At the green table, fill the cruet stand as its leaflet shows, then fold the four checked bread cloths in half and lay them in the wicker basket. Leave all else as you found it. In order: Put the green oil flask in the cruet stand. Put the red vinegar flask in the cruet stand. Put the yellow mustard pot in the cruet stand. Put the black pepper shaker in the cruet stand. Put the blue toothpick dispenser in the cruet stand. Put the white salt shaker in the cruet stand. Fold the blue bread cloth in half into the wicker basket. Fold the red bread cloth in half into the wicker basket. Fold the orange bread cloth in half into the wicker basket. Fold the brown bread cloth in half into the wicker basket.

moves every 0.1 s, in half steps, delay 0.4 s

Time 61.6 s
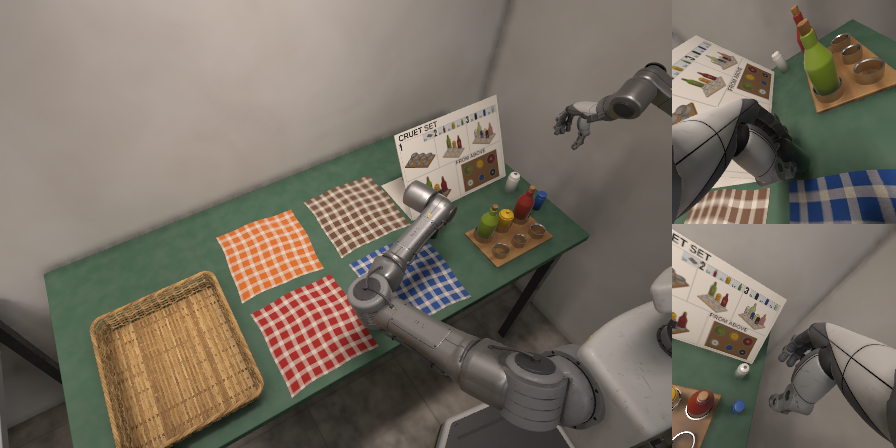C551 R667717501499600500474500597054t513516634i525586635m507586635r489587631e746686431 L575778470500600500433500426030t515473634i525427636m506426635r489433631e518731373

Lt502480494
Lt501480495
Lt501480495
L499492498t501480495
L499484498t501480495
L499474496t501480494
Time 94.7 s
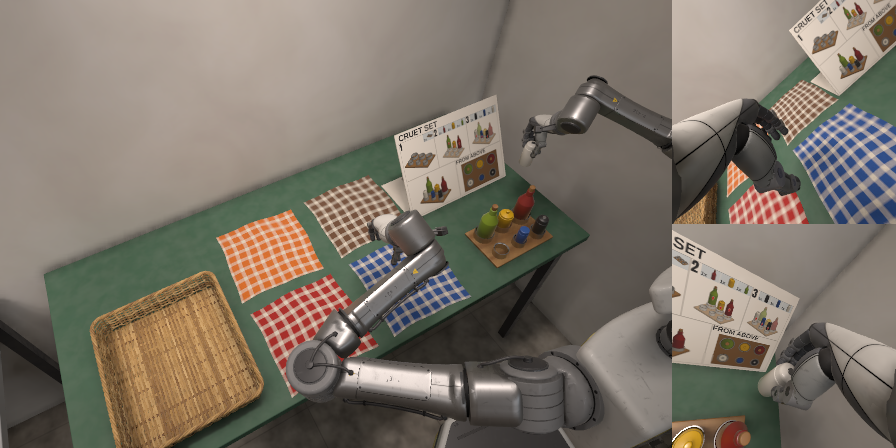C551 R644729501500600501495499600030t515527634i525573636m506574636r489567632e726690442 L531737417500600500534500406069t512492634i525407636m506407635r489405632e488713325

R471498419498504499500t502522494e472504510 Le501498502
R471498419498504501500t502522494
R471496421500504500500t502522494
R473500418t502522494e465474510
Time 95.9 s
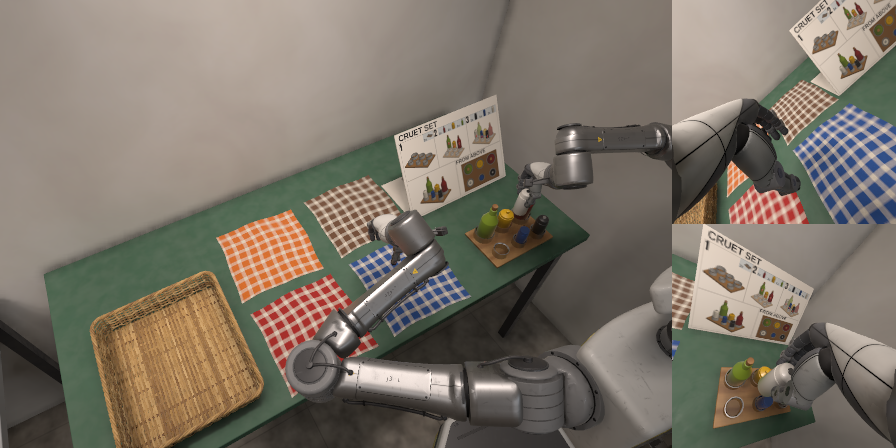C551 R626731451500600501505499600030t515527634i525573636m506574636r489567632e708678446 L531737417500600500534500406069t512492634i525407636m506407635r489405632e488712325

R502566501498510501500t501521494
R501560502500508500500t501522494
R501552502500504500500t501522494
R501544502t501522494
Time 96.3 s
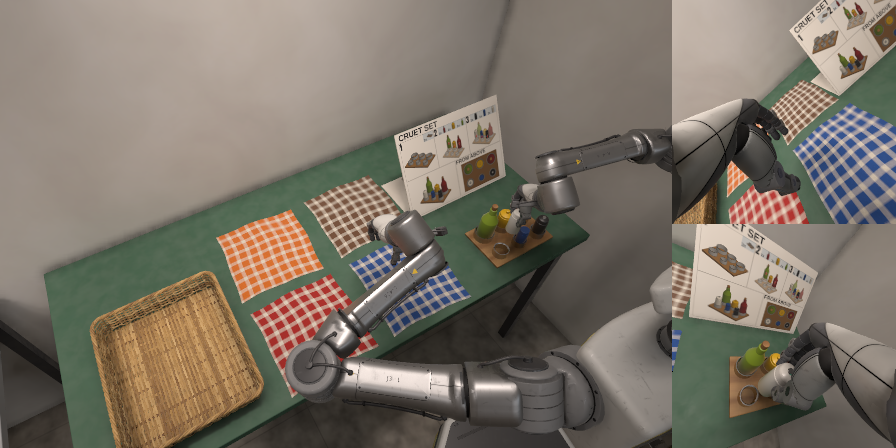C551 R625747448500600500513500599030t515527634i525573636m506574636r489567632e702682447 L531737417500600500534500406069t512492634i525407636m506407635r489405632e488712325

R500536500t501521494
R500528500t501521494
R502520501t501522494
R502514501t501522494
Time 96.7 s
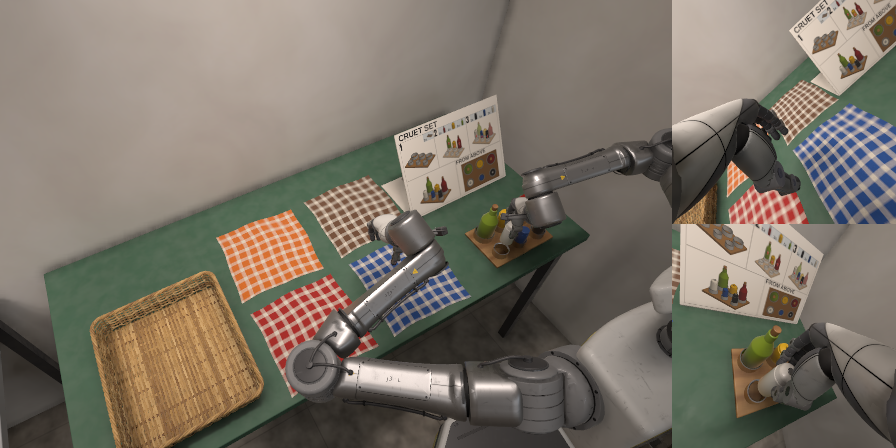C551 R624759448500600500518500598030t515527634i525573636m506574636r489567632e700689448 L531737417500600500534500406069t512492634i525407636m506407635r489405632e488712325

R502506499t501522494
Rt501521494
R501498498t501521494
Rt501521494
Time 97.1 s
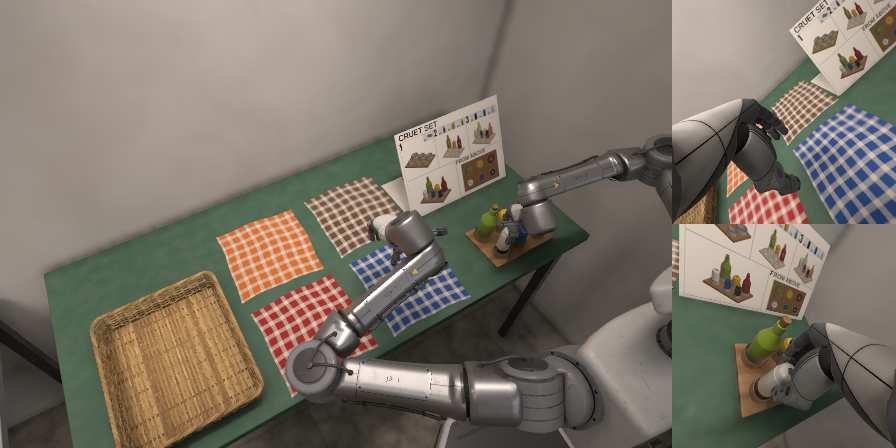C551 R624765449500600500518500598030t515527634i525573636m506574636r489567632e699693448 L531737417500600500534500406069t512492634i525407636m506407635r489405632e488712325

Rt501522494
Rt501522494
R504498499t501521494
Rt501521494
Rt501521494
Rt501521494
Rt501521494
Rt501521494
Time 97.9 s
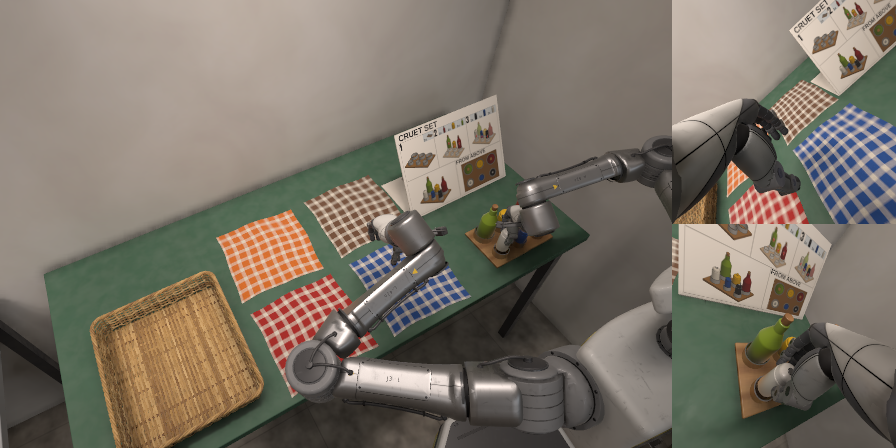C551 R624766449500600500518500598030t515527634i525573636m506574636r489567632e699693448 L531737417500600500534500406069t512492634i525407636m506407635r489405632e488712325

R504500499t501521494
R504502499t501521494
R504506499501500502500t501521494
R504508499t501521494
R504510499t501521494
R502508499t501521494
R501508498t501521494
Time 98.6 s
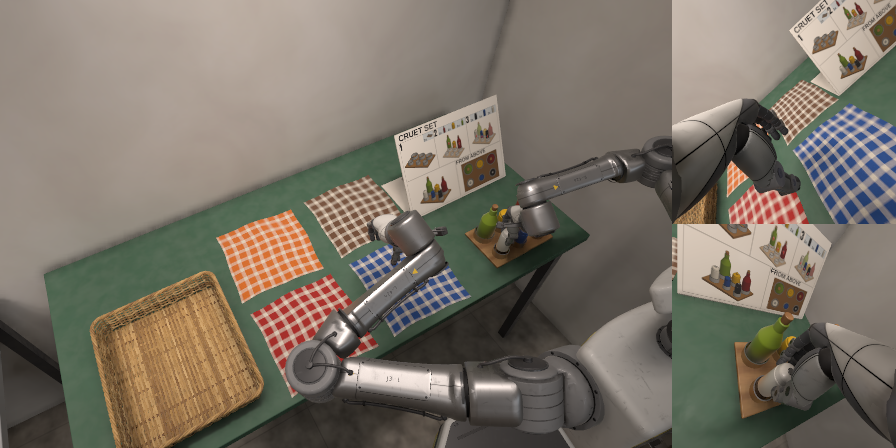C551 R624767449500600500518500598030t515527634i525573636m506574636r489567632e700693448 L531737417500600500534500406069t512492634i525407636m506407635r489405632e488712325

R501508498t501521494
R501510498t501521494
R502510499t501521494
R504510499t500521494
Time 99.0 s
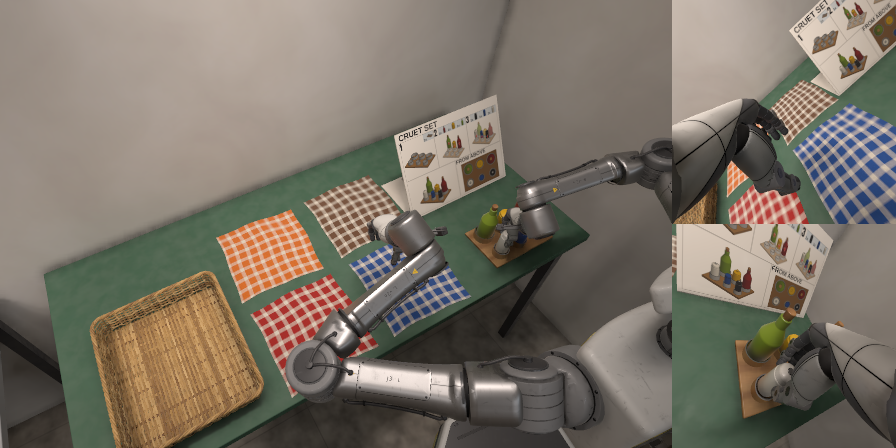C551 R625769449499600500518500598030t515527634i525573636m506574636r489567632e700695448 L531737417500600500534500406069t512492634i525407636m506407635r489405632e488712325

R503508497t500521494
R501508498t500521494
R501508498t500521494
R502506499t500521494
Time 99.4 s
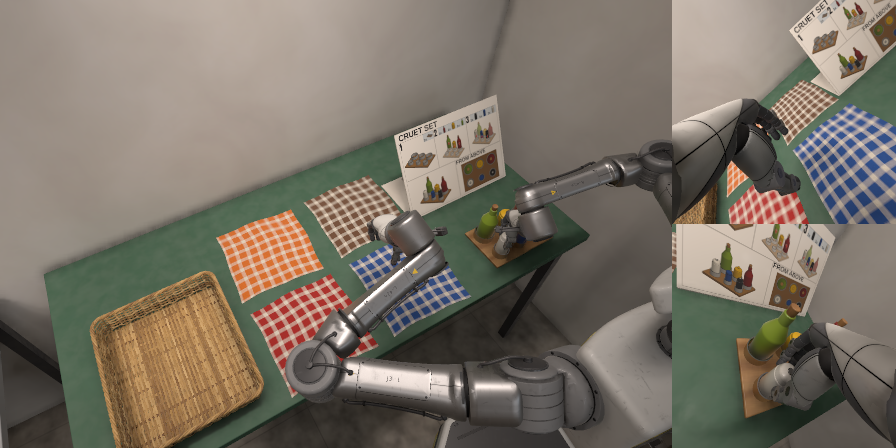C551 R625772449499600500518500598030t515527634i525573636m506574636r489567632e700696448 L531737417500600500534500406069t512492634i525407636m506407635r489405632e488712325

R502504499t500521494
Rt500521494
Rt500521494
Rt500522494
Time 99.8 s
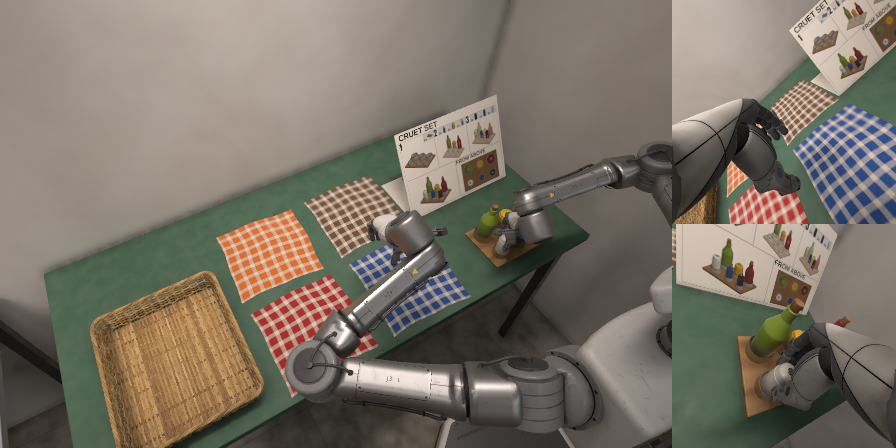C551 R625774449499600500518500598030t515527634i525573636m506574636r489567632e699698448 L531737417500600500534500406069t512492634i525407636m506407635r489405632e488712325

Rt500522494
Rt500521494
R501500498t500511498i499494499m500495499
Rt500499500i500499500m500499500
Ri500501500m500501500r500501500
hold
Rt500500499i500501500m500501500r500502500
Rt500499500i500501500m500501500r500502500
Rt499496500i500506500m500506500r500506500
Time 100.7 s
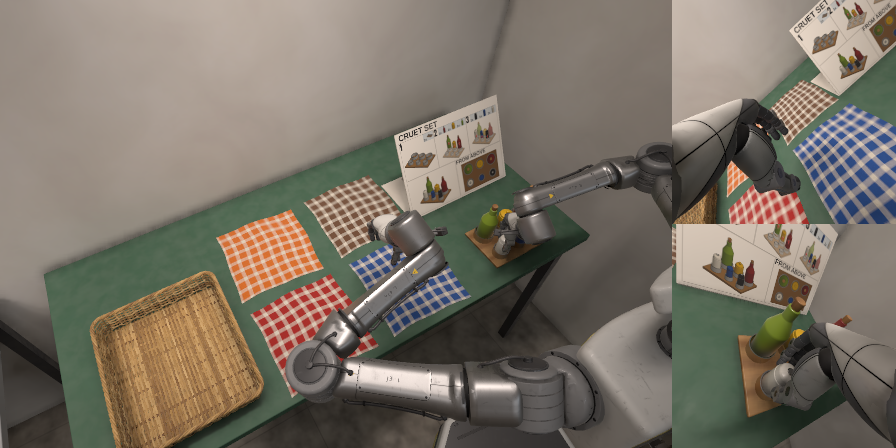C551 R624774449499600500518500598034t514525634i525574636m506575636r489567632e699698448 L531737417500600500534500406069t512492634i525407636m506407635r489405632e488712325

Rt499492500i500509500m500508499r500511500
Rt499494500i500507500r500511500
Rt500498500r500510500
hold
Rm500499500
Rm500499500
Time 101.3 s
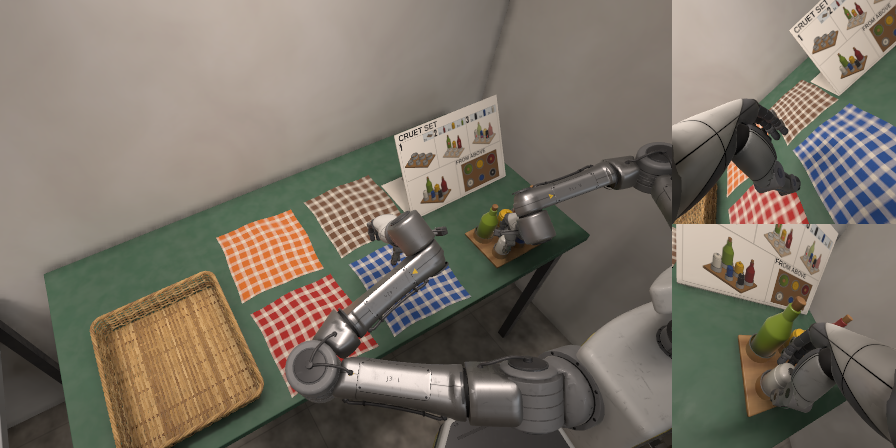C551 R624774449499600500518500598046t513519634i525581636m506581636r489576632e699698448 L531737417500600500534500406069t512492634i525407636m506407635r489405632e488712325

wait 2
R502494499 L502494499
R502482499e502486499 L502482499e502488506
R504464499e502468499 L501464498e502470506
R503450497e502458499 L503448497e502458506
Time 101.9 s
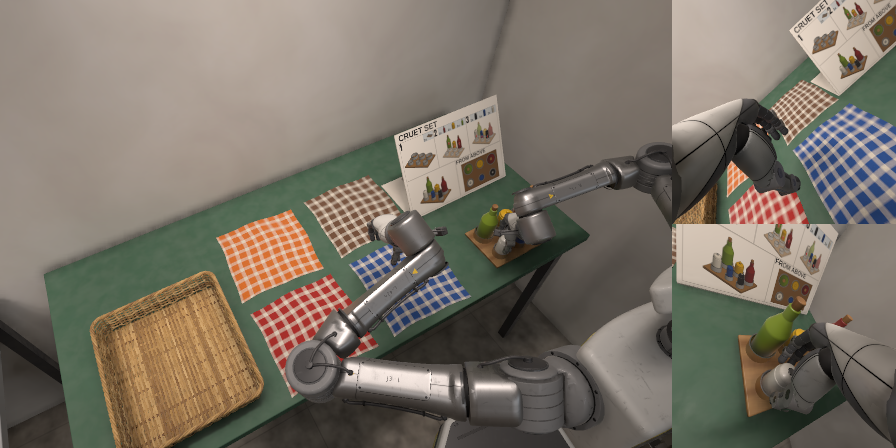C551 R624774449499600500518500598048t513519634i525583636m506583635r489583632e699698448 L531737417500600500534500406069t512492634i525407636m506407635r489405632e488712325

R503450497e500456500 L503446497e502456506
R502452499e500454500 L504450499e502456506
R502456499e498458501 L502456499e502458506
R502460499e500462500 L502460499e502462506
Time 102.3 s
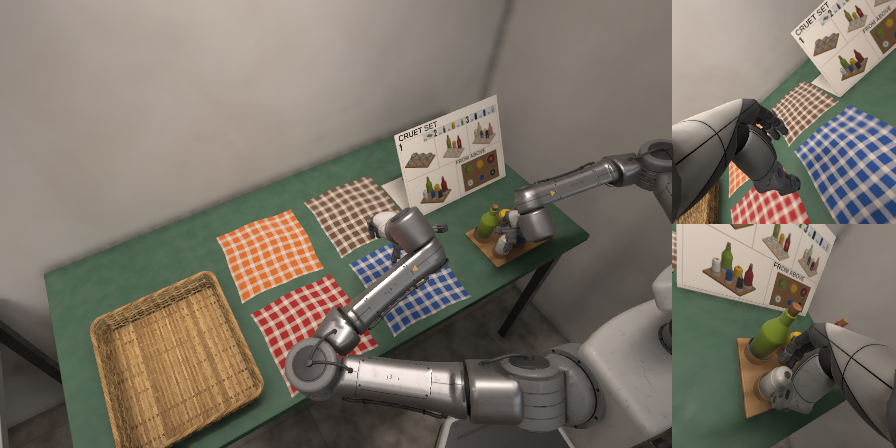C551 R625769449499600500518500598047t513519634i525583636m506583635r489583632e700692448 L531732417500600500534500406069t512492634i525407636m506407635r489405632e487706325

R501466498e500468500 L502464499e501466504
R501476498e498474501 L503476497e502474501
L503490497
hold
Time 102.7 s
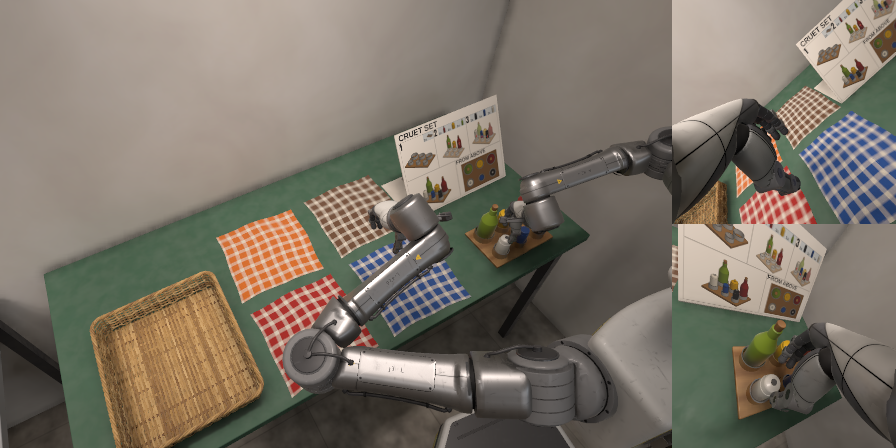C551 R625759449499600500518500598047t513519634i525583636m506583635r489583632e700683448 L531722417500600500534500406069t512492634i525407636m506407635r489405632e487697325

R502500499
L502496499
hold
R498496494t500499500i500501500m500501500r500501500 L501502498t501497500i500501500m500504500r500503500
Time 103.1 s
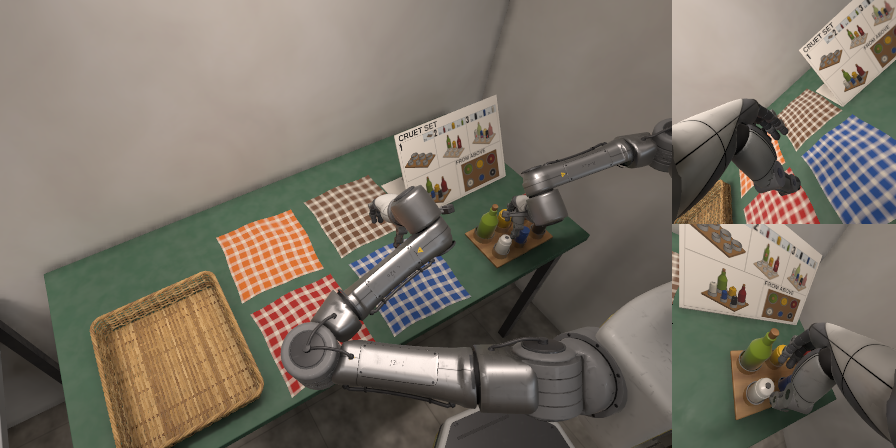C551 R625756449500600500518500598047t513519634i525583636m506583635r489583632e699679448 L531718417500600500534500406069t512492634i525407636m506407635r489405632e488694325

R488496489500496500500 L501512498501498502500t501495500i500505500m500505500r500507500
R476496482500492500500 L501526498i500508500m500505500r500510500
R466496476500488500500 L499538498500498500500t501496500i500503500m500505500r500505500
R456496469500484500500 L499548496500496500500t501496500i500504500m500505500r500504500
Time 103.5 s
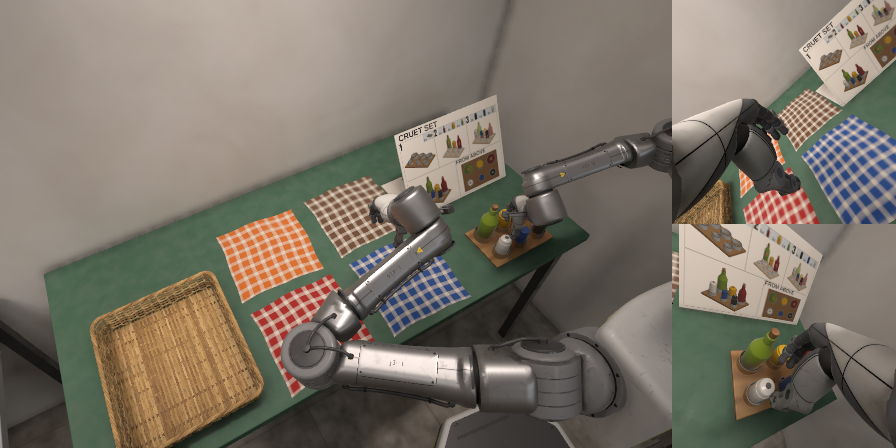C551 R624756449499600500518500598048t513519634i525583636m506583635r489583632e699679448 L531718417500600500534500406069t512492634i525407636m506407635r489405632e488694325

R451496466500482500500 L498554494500496500500t501496500i500503500
R448496465500482500500 L501558496500496500500t501496500
R445498466500482500500 L499560496500496500500t500495499i500503499m500502499
R442504471500480500500 L499560496501496502500t500499500i500501500m500501500
